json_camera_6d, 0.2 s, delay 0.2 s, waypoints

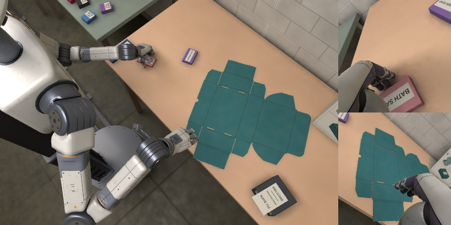R 32 116 939, 7 38 92, 75 -63 20, 96, tips 15 -12 123, 21 106 124, 4 106 125, -13 107 122, -28 104 102. L -115 -280 1335, 7 38 92, -44 84 -31, 73, tips 15 -8 124, 21 -102 126, 4 -90 125, -12 -90 122, -28 -82 109. Camera 1933, -7 -38 -92
{"right": {"position": [0.032, 0.116, 0.939], "rotation": [-0.657, -0.679, 0.328, 0.750, -0.630, 0.200], "gripper": 0.096, "thumb": [0.015, -0.012, 0.123], "index": [0.021, 0.106, 0.124], "middle": [0.004, 0.106, 0.125], "ring": [-0.013, 0.107, 0.122], "little": [-0.028, 0.104, 0.102]}, "left": {"position": [-0.115, -0.280, 1.335], "rotation": [0.894, 0.385, -0.230, -0.442, 0.841, -0.310], "gripper": 0.073, "thumb": [0.015, -0.008, 0.124], "index": [0.021, -0.102, 0.126], "middle": [0.004, -0.090, 0.125], "ring": [-0.012, -0.090, 0.122], "little": [-0.028, -0.082, 0.109]}}

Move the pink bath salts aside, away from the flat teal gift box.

{"right": {"position": [0.032, 0.116, 0.939], "rotation": [-0.657, -0.679, 0.327, 0.750, -0.630, 0.200], "gripper": 0.096, "thumb": [0.015, -0.012, 0.123], "index": [0.021, 0.106, 0.124], "middle": [0.004, 0.106, 0.125], "ring": [-0.013, 0.107, 0.122], "little": [-0.028, 0.104, 0.102]}, "left": {"position": [-0.115, -0.280, 1.336], "rotation": [0.895, 0.383, -0.230, -0.440, 0.842, -0.311], "gripper": 0.064, "thumb": [0.015, -0.013, 0.124], "index": [0.021, -0.104, 0.125], "middle": [0.004, -0.082, 0.125], "ring": [-0.013, -0.082, 0.122], "little": [-0.028, -0.074, 0.109]}}
